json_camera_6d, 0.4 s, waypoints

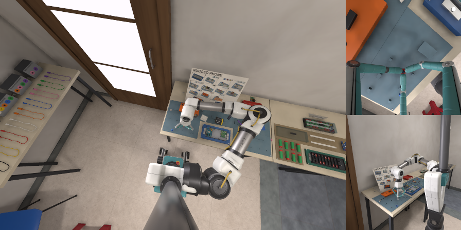R 92 96 976, 0 36 93, -13 93 -36, 8, tips 0 -9 167, 10 6 168, -9 5 168. Base. Camera 950, 0 -36 -93
{"arm": {"position": [0.092, 0.096, 0.976], "rotation": [0.991, 0.121, -0.051, -0.131, 0.925, -0.356], "gripper": 0.008, "thumb": [0.000, -0.009, 0.167], "index": [0.010, 0.006, 0.168], "middle": [-0.009, 0.005, 0.168]}, "base": [0.000, 0.000, 0.000]}

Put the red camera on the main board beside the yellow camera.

{"arm": {"position": [0.185, 0.099, 0.946], "rotation": [0.909, 0.388, -0.152, -0.417, 0.849, -0.326], "gripper": 0.006, "thumb": [0.000, -0.009, 0.167], "index": [0.008, 0.005, 0.167], "middle": [-0.008, 0.004, 0.167]}, "base": [0.000, 0.000, 0.000]}
